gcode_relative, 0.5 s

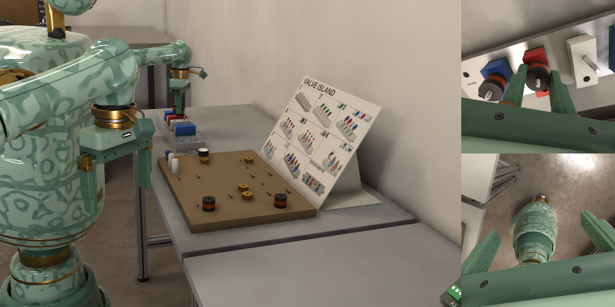R 311 -340 182, 0 0 -100, -50 -86 0, 110. L 255 656 66, 0 0 -100, -15 -99 0, 30. Base. Camera 531 -1057 520, -5 94 -34, 100 6 3

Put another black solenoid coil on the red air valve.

T2 G91 G1 X0.4 Y0.1 Z-1.6 A0.3 B0.2 C0.0 S41.8
